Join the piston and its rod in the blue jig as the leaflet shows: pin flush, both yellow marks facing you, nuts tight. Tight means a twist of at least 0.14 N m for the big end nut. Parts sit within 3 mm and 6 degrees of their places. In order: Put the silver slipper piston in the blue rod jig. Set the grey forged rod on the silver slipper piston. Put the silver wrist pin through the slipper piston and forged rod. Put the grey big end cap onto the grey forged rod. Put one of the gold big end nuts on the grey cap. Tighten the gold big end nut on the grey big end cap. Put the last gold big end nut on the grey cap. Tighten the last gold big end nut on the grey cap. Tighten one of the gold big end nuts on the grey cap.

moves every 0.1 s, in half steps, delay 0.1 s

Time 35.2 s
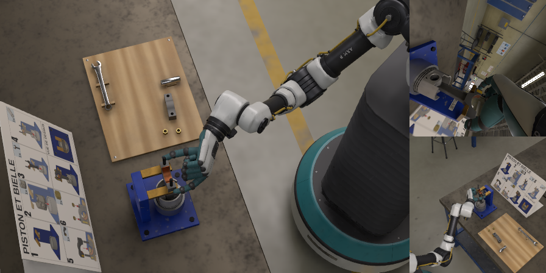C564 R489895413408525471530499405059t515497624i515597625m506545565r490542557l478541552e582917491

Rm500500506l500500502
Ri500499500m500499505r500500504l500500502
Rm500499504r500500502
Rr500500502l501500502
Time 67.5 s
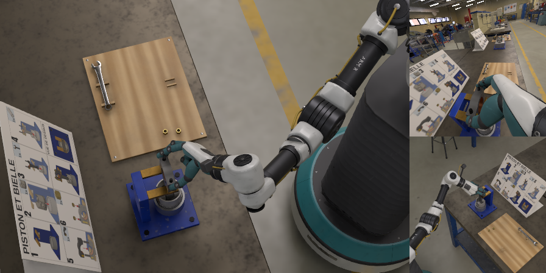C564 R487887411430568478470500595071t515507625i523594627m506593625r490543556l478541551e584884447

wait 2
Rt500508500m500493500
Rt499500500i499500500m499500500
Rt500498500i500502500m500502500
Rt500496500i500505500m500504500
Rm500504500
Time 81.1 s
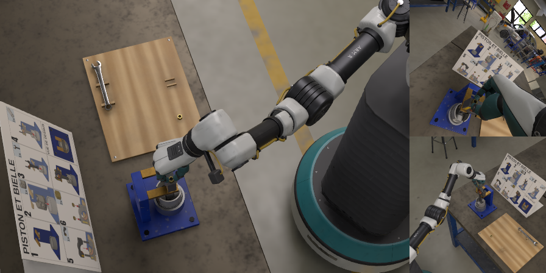C564 R489881405500600500402500481001t515536624i516559626m506545563r490543556l478542551e573866450

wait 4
Rt501504499i501495499
Rt501500500i500499500
Rt500498500i500502500
Rt500496500i499504500
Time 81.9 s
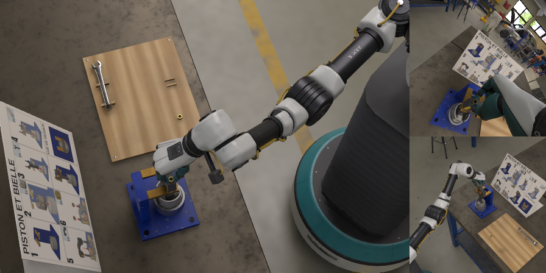C564 R489881405500600500402500481003t515534624i516560626m506545563r490543556l478542551e573866450

Rt500496500
R504496500i500503500
Rt500498500m500501503r500499502l500499501
Rm500498507r500498506l501498505
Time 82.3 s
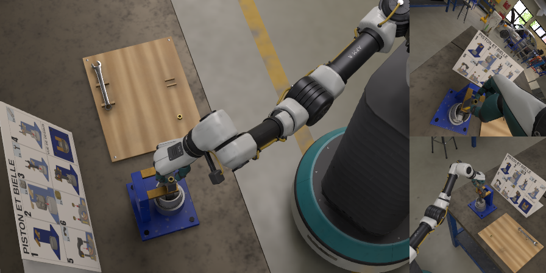C564 R489881405500600500402500481009t515530624i515564626m506545564r490542557l478541551e573866450

Rm500499505r500498504l500498504
Rm500499507r500497504l501498506
R503498501m500500505r500498504
R501500502500498500500m500500505l501500504
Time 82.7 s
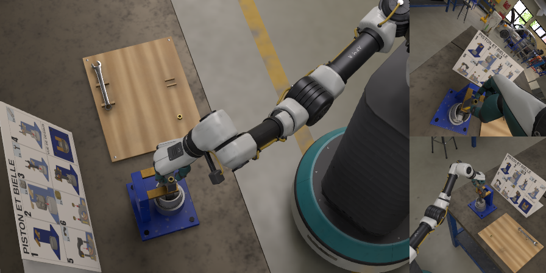C564 R489882405500600500402500481009t515530624i516565626m506544572r490539562l479539557e573866450

R501500502l500500502
R502500499r500501502
R502500499l500500501
hold
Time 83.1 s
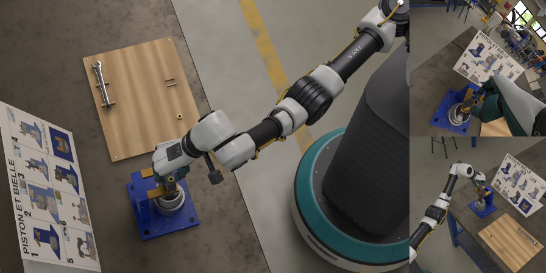C564 R488882404500600500402500480009t515530624i516565626m506544574r490540565l478539559e573866451

hold
Rr500500501
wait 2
Rt500505500i500493499
hold
Rt500505500i500493500
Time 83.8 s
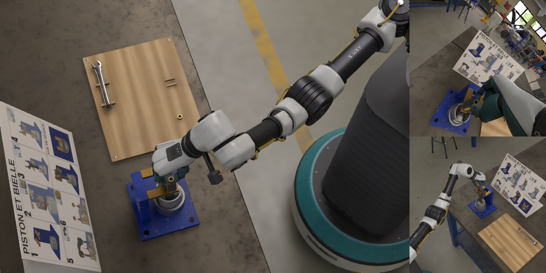C564 R488882405500600500402500480004t515532625i516560625m506544574r490540566l479539560e573866451

Rt500499500i500495500
Rt500503499i500499499
Rt501507498i501495498m500500499r500500498l500500499
Rt501511497i501493497m500500497r500500497l501500497
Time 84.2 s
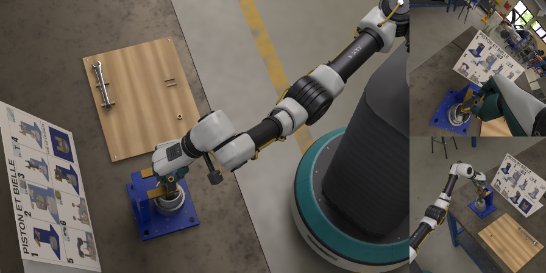C564 R488883405500600500402500480003t515533624i516558625m506544574r490540565l478539559e573866451

hold
Ri501492497m500500497r500500497
Rm500500497r500500497l501500497
Rm500500497
Ri501493498m500500497r500500497
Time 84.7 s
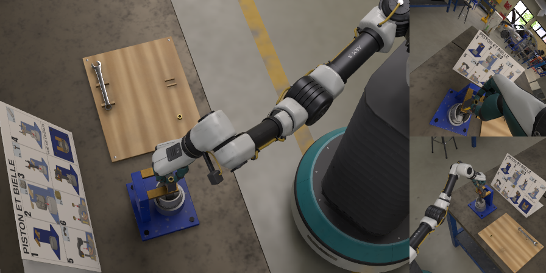C564 R488883405500600500402500480002t515534624i516557625m507544570r490540562l479539556e573866451

Rm500500497r500500497l500500498
hold
Rm500500497r500501498l500501498
hold
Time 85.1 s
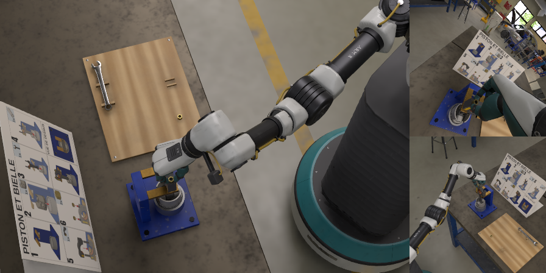C564 R488882405500600500402500480002t515534624i516557625m507544565r491540558l479540552e573866451

hold
Rm500501498r499501499l500501499
hold
hold
Rm500500499r500501499l500501499
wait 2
Rt501504499i501496499m500500501r500499502l500499501
Rt500496500i500504500m500500503l500499502
Rt498495500i501505500r500499503l501499503
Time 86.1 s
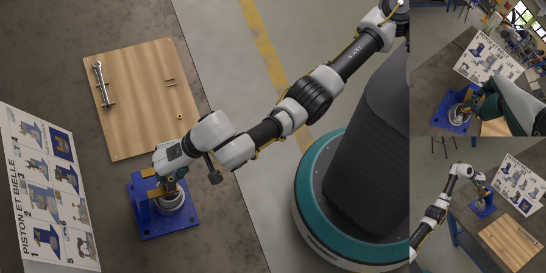C564 R488882405500600500402500480004t515533624i516558625m507545564r490541558l478541552e573866451

Rt495497500i505503500m500500503r500500503
Rt491501500i509499500m500500502l501500502
Rt489505500i510495500m500500502r500500502
Rt493507500i507494500m500500502l500500501
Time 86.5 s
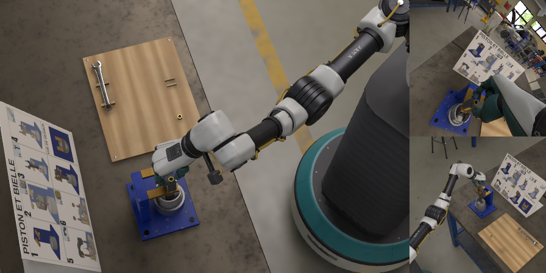C564 R488882405500600500402500480006t506531625i525559625m507545567r490541561l479541555e573866451

Rt499508500i501493499
Rt506509499i496491498r500500501l500500501
Rt508510499i494490497m500500501
Rt509506499i496494498
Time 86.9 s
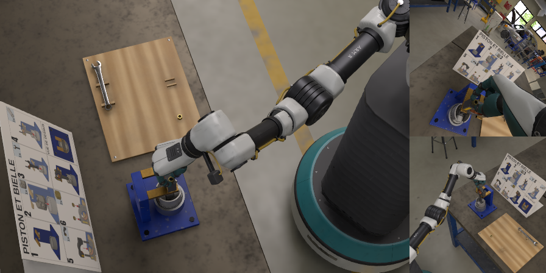C564 R488882405500600500402500480000t505538625i524553625m507545569r490540562l479541556e573866451

Ri497495498r500500501
Rt509505499i497495498
Rt509506498i497494497l500499501
R504496500t509507498i497494497m500500501
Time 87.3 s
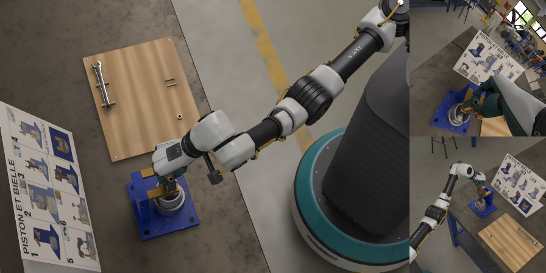C564 R488882405500600500402500480000t508536625i522554626m507545569r490540563l478540556e573866451

Rt509508497i497493497
Rt509509497i497493497
Ri497492497
hold
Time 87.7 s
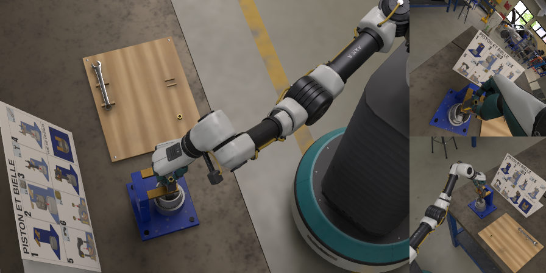C564 R488882405500600500402500480002t512534625i518556625m507545570r490540563l478540557e573866451

Rt503499500i498502500
Rt503496500i499505500
Rt502496500
Rt498497500i503503500
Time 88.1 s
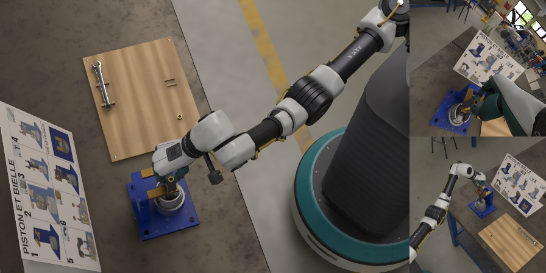C564 R488882404500600500402500480008t516530625i516561625m507545570r490540563l478540557e573866451

Rt492500500i508500500
Rt488504500i511496500
Rt489506500i509494500
Rt496507499i504493499
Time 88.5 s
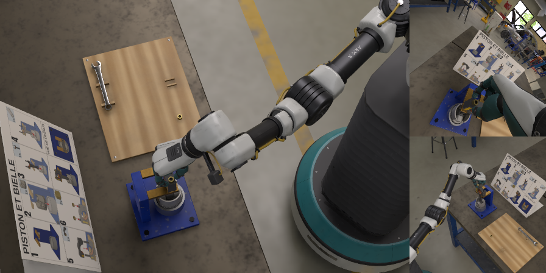C564 R488882405500600500402500480003t503533625i527557626m507545570r490540563l478540557e573866451

Rt503509499i498492498
Rt508510498i495490497
Rt509506499i495493498
hold
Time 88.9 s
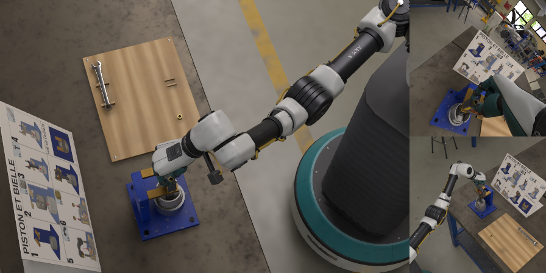C564 R488882405500600500402500480000t506538624i525552625m507545570r490540563l478540557e573866451

Rt508505499
Rt508506499i497495498
Rt508507498i496494497
Rt509507498i496494497
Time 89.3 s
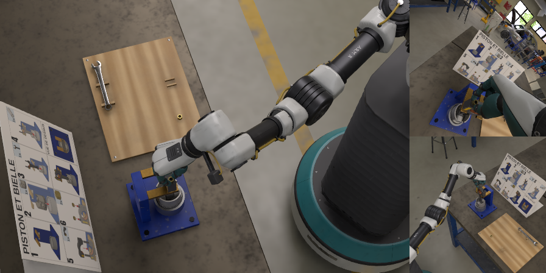C564 R488882405500600500402500480000t508536625i522554625m507545570r490540563l478540557e573866451

Rt509508497i496493497
Rt509509497
hold
Rt504500500i499501500
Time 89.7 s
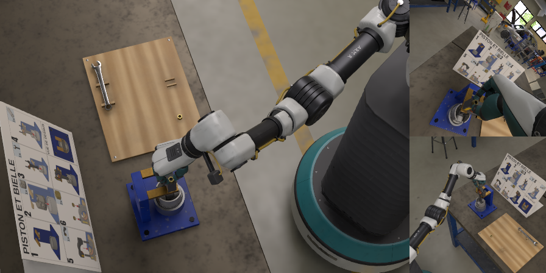C564 R488882405500600500402500480002t514533625i517557626m507545570r490540563l478540557e573866451

Rt503498500i499504500
Rt502496500i499505500
Rt499497500i500504500
Rt493499500i505501500
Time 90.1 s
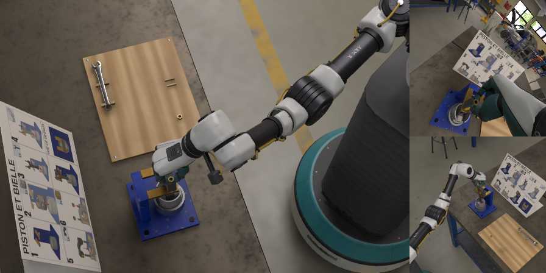C564 R488882405500600500402500480008t515530625i516562626m507545570r490540563l478540557e573866451

Rt489503500i509497500
Rt489506500i511494500
Rt494507499i507494499
Rt501508499i501493498
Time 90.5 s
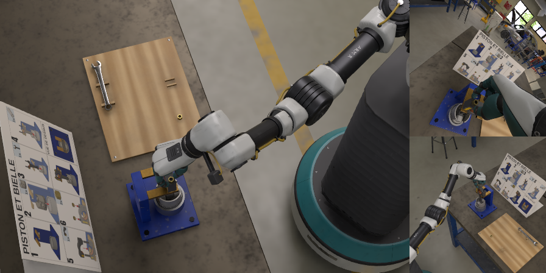C564 R488882405500600500402500480001t504535625i527557626m507545570r490540563l478540557e573866451

Rt506509499i495491498
Rt508509499i494490498
Rt508505500i496494499
Rt508505499i497495498
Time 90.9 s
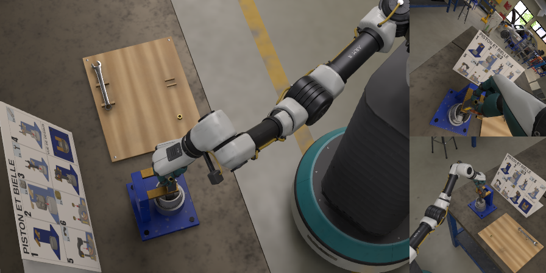C564 R488882404500600500402500480000t506538625i523553626m507545570r490540563l478540557e573866451

Rt509505498
Rt509506498i497494497
Rt509507498i496494497
Rt509508497
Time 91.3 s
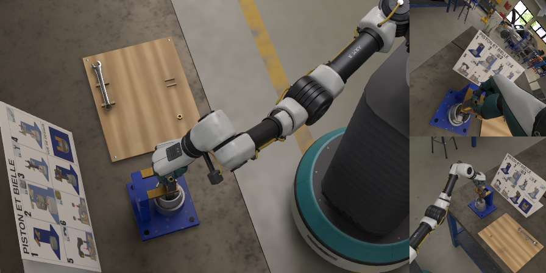C564 R488882405500600500402500480000t509535625i521555626m507545570r490540563l478540557e573866451

Rt509509497i497492496
hold
Rt507510497
Rt503499500i499502500
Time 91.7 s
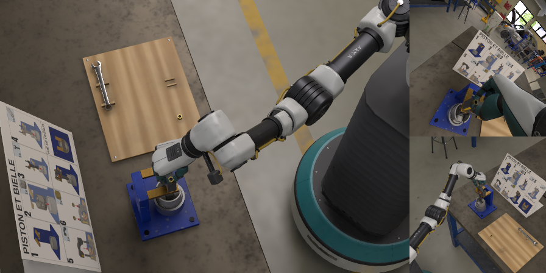C564 R488882405500600500402500480002t514534625i517557625m507545570r490540563l478540557e573866451

Rt502496500i499505500
Rt500496500i499505500
Rt496497500i503503500
Rt491501500i508499500
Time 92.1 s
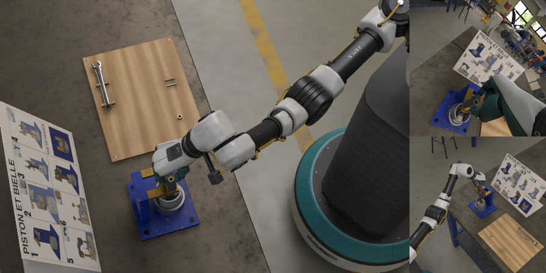C564 R488882404500600500402500480009t514530625i516561625m507545570r490540563l478540557e573866451

Rt488505500i511496500
Rt491507500i509494500
Rt497508499i503493499
Rt505509499i497491498
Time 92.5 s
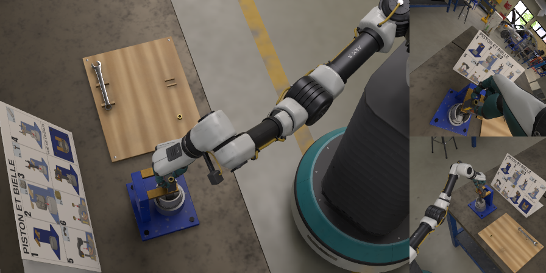C564 R488882405500600500402500480000t503536625i528556625m507545570r490540563l478540557e573866451

Rt508510498i494490497
Rt509505500i496494499
hold
Rt508505499i497495498
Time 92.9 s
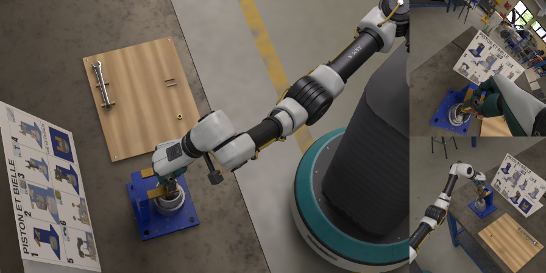C564 R488882405500600500402500480000t506537625i524553626m507545570r490540563l478540557e573866451

Rt509506498
Ri496494497
Rt509507497
Rt509508497i496493496
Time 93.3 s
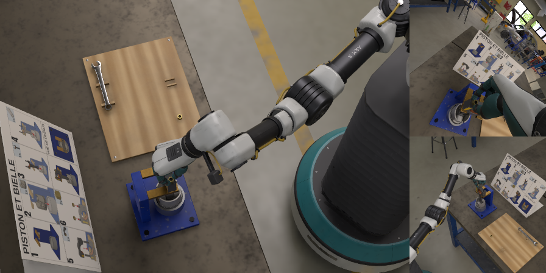C564 R488882405500600500402500480001t510535625i520556626m507545570r490540563l478540557e573866451

Rt509509497i497492497
hold
Rt504500500i499501500
Rt502497500i500504500
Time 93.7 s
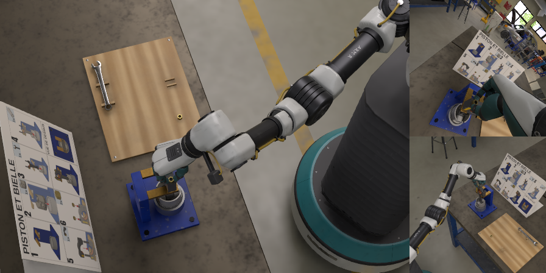C564 R488882405500600500402500480004t515533625i516558626m507545570r490540563l478540557e573866451

Rt501496500i499505500
Rt498497500i502503500
Rt492499500i506501500
Rt488503500i510497500
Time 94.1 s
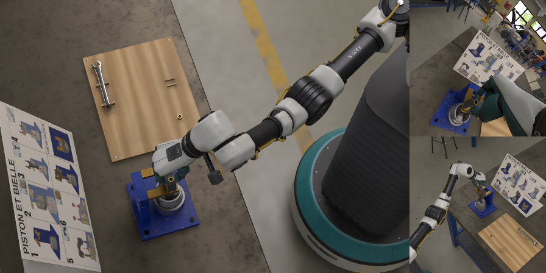C564 R488882405500600500402500480009t513530625i518561626m507545570r490540563l478540557e573866451

Rt489506500i510495500
Rt495507499i506493499
Rt502509499i499492498
Rt507510499i495490498
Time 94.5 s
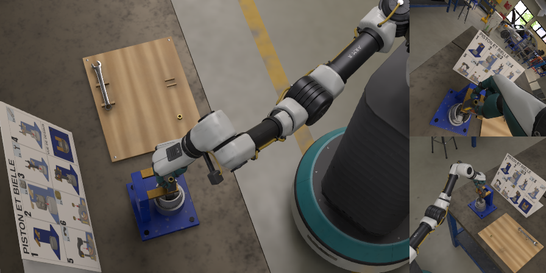C564 R488882405500600500402500480000t504538624i526553625m507545570r490540563l478540557e573866451

Rt508509499i494491498
Rt509505500i497495499
Ri497495497
Rt509505498
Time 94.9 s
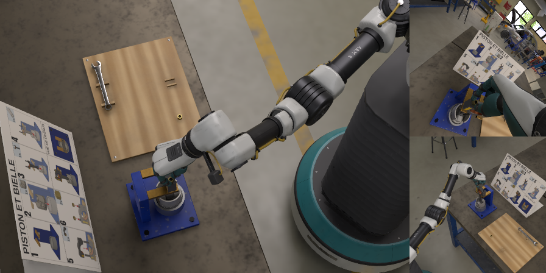C564 R488882405500600500402500480000t507537625i523554625m507545570r490540563l478540557e573866451

Rt509506498i497494497
Rt509507497i496494497
Rt509508497i496493497
Rt509509497
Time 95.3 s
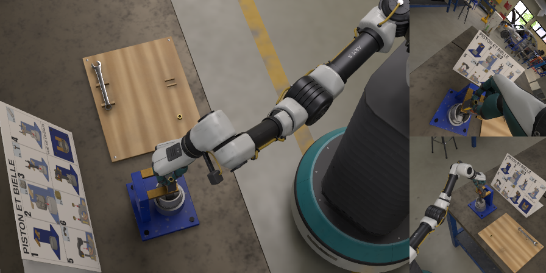C564 R488882405500600500402500480001t510535625i519556625m507545570r490540563l478540557e573866451

Rt508510497i499492497
hold
Rt503498500i498503500
Rt502495500i498505500
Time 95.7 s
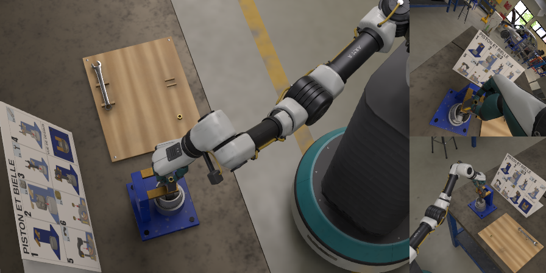C564 R488882405500600500402500480003t514533625i517557625m507545570r490540563l478540557e573866451

Rt500496500i499505500
Rt495498500i504502500
Rt490502500i509499500
Rt488505500i511495500
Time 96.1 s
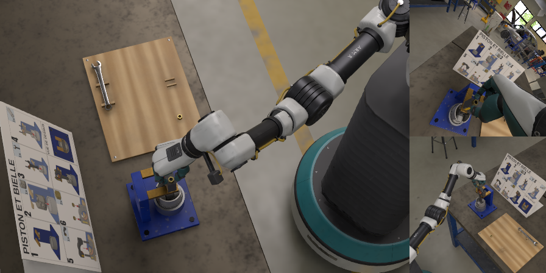C564 R488882405500600500402500480008t510530625i520561625m507545570r490540563l478540557e573866451

Rt492507500i508494500
Rt499508499i502493499
Rt506509499i496491498
Rt509510498i495490497
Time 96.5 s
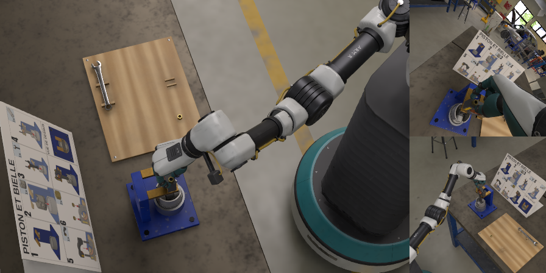C564 R488882405500600500402500480000t504538624i526553625m507545570r490540563l478540557e573866451

Rt509505499i496494498
hold
Rt509505499i497495498
Ri497494497
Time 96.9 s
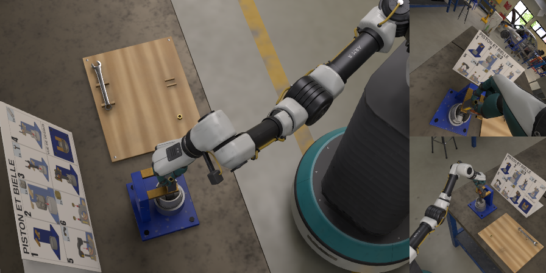C564 R488882405500600500402500480000t507537624i523554625m507545570r490540563l478540557e573866451

Rt509507498i496494497
Rt509507498i496493497
Rt509508497i496493497
Rt509509497
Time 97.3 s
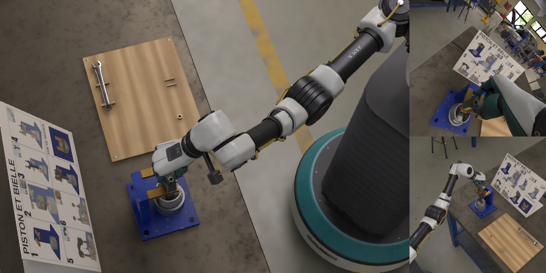C564 R488882405500600500402500480001t511534625i518556625m507545570r490540563l478540557e573866451

hold
Rt503499500i499502500
Rt502496500i499504500
Rt501496500i499505500
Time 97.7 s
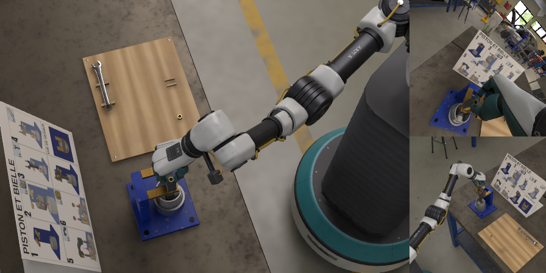C564 R488882405500600500402500480005t515532625i516559626m507545570r490540563l478540557e573866451

Rt497497500i503503500
Rt492500500i508500500
Rt488504500i511496500
Rt489506500i509494500
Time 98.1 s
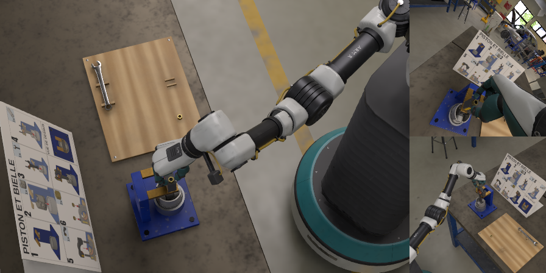C564 R488882405500600500402500480006t506531625i525559626m507545570r490540563l478540557e573866451

Rt496507499i504493499
Rt504509499i498492498
Rt509510498i495490497
Rt509506499i495493498
